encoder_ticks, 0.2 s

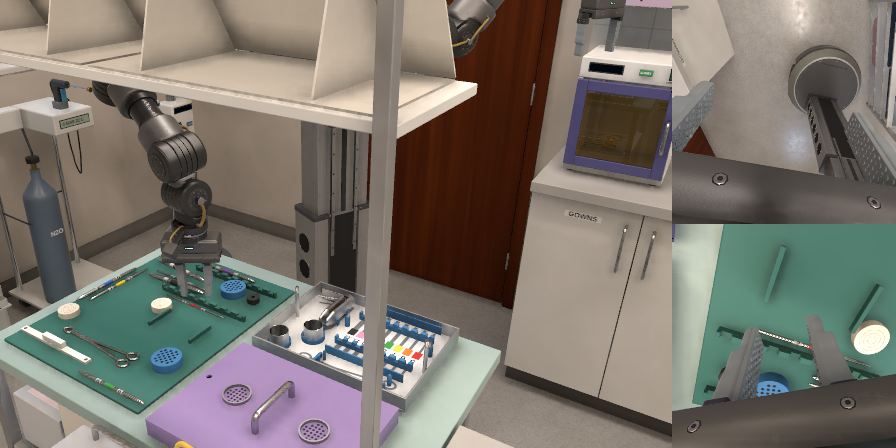R joints 72 93 -102 108 -61 -8 -45, 280 -597 102, 0 0 -100, -53 -85 0, 38. L joints -12 140 26 114 -72 46 139, 399 412 511, 0 0 -100, 0 -100 0, 110. Torso joints 929. Base. Camera 1314 -957 760, -75 50 -43, 55 83 1
2867,3101,885,3273,1358,1958,1539,38,1917,3639,2346,3347,1232,2575,3634,110,929,0,0,2048

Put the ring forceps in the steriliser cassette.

2856,3130,885,3221,1375,1990,1677,35,1917,3640,2346,3346,1232,2576,3633,110,928,0,0,2048
